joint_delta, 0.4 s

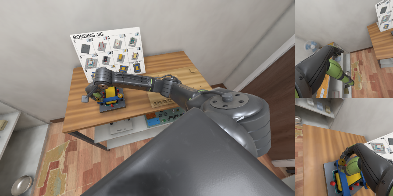R joints 48 22 -56 101 34 -77 31, 508 -16 78, 0 1 -100, 88 48 0, 20, tips 15 28 125, 24 63 125, 6 63 126, -10 43 56, -22 42 51. L joints 125 70 -73 101 92 -105 31, 402 371 476, 0 0 -100, -100 0 0, 96, tips 15 12 123, 21 -106 124, 4 -106 125, -13 -107 122, -28 -104 102. Torso joints 426. Base. Head -37 56. Camera 79 -40 582, 45 -33 -83, -60 -80 0

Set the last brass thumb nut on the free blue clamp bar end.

R501499499499501499498510t500493500i500508500m500508500r500499500l501500500 B500500500
